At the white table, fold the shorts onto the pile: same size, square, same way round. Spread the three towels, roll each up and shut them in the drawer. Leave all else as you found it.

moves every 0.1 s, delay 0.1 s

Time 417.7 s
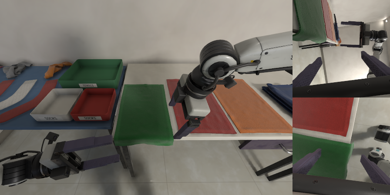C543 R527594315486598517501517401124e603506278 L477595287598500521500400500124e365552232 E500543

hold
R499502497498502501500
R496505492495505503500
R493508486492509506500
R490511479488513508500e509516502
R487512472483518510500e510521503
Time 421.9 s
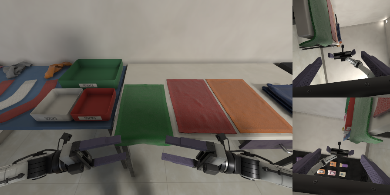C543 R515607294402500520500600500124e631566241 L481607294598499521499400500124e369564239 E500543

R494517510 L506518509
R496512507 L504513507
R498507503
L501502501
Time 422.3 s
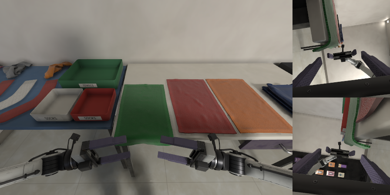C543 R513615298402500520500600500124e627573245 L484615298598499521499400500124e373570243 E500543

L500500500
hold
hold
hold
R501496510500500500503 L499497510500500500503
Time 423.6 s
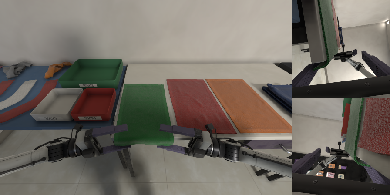C543 R513611307402500520500600500127e626572250 L483611307598500521500400500127e374570248 E500543

R500490496 L500491496
R500490496 L500490496
R500490496 L500490496
R500490496 L500490496
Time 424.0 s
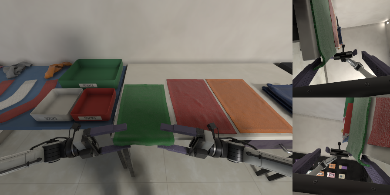C543 R513607305402500521500600500127e628569248 L483607305598500521500400500127e372567245 E500543

R500492497 L500492496
R500496498 L500496498
hold
R500500500
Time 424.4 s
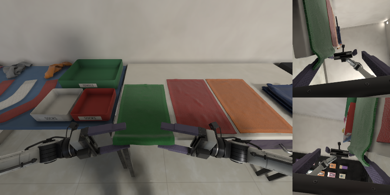C543 R513604304402500520500600500127e629568247 L483604304598500521500400500127e371566245 E500543

hold
R500500499501500500493 L500500499502500501493
R499502494507500498500 L501502494508500502500
R498504489514500497483 L502504488514500503483
R498506486518500496500 L502506486518500504500
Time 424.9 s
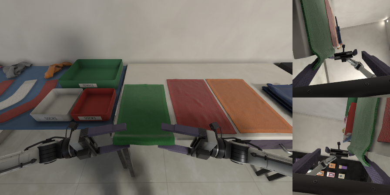C543 R513604303402500520501600504121e629568246 L483604303598500521501400495127e371566244 E500543

R498508486518500496490 L501508487518500504490
R498509488518500496500 L501509489518500504500
R498509490518500496490 L501509490518500504490
R499509493518499496500 L501510493518500504500
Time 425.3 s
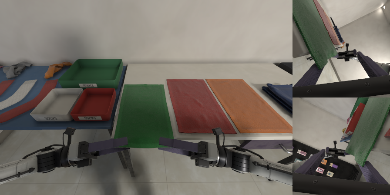C543 R512608298402500521507595531100e629570243 L484608297598500521507405468100e371567241 E500543

R499509496517499497490 L501510496517500504490
R500508502510500498500 L500508502510500502500
R501506507503500499492 L500505507503500501492
R501504510 L499504510
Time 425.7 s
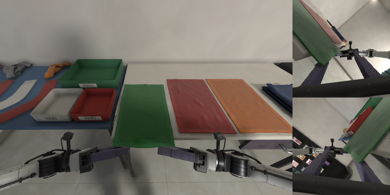C543 R512611296402500520511585552080e628573241 L484611296598500521511415448080e372570239 E500543

R500503510500500500494 L500503509500500500494
R500502508 L500502508
R501502506 L500502507
L499501504
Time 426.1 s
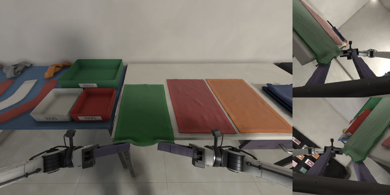C543 R512613300402500520511585552066e627575244 L484613300598500521511416448066e373572241 E500543

R500501501
hold
R500500501
R500500501498500500494 L500500500498500500494
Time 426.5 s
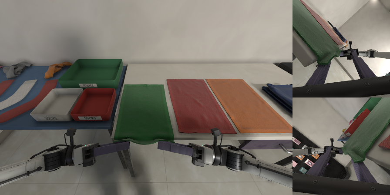C543 R512613301402500520511585552066e626575244 L484613301598500521512416448066e373572242 E500543

R501501501492501502500 L500501501492500498500
R501502502485501503488 L499502503485500496488
R501502503482500504500 L499503503482500496500
R501502504482500504494 L499502503482500496492
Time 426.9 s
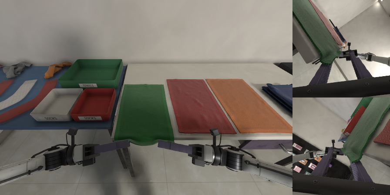C543 R512614301402500521508592538054e626575245 L484614301598500521508408461054e373572243 E500543

R501502502482500504500 L499502503482500496500
R501502502482500504494 L499503502482500496494
R501503502482500504500 L499502503482500496500
R501503503484500503500 L499503502483500497500
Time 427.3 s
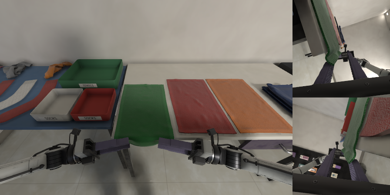C543 R513615303402500521502599512042e626574247 L483615302598500521502401488042e374572245 E500543

R501502502490500502500 L500502501490500498500
R500500501
L500500500
L500500500500500500500
R500501499500500500486 L500500500500500500486
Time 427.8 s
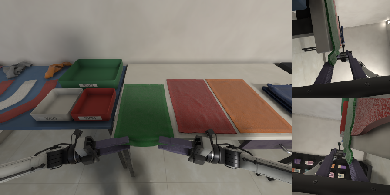C543 R513615303402500521500600500042e626573248 L483615303598500521500400500042e374571246 E500543

R500503499 L499503501
R500505500500500500472 L499505501500500500472
R500506501 L500506501
R500506501501500500493 L500506501500500500488
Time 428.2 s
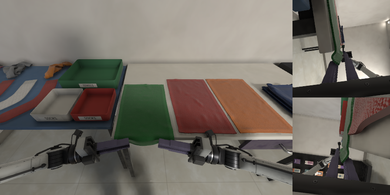C543 R513617303402500521500600500014e625574248 L483617303598500521500400500014e374572246 E500543

R499505500 L500505501
R500504500 L500504500
L500502500
hold
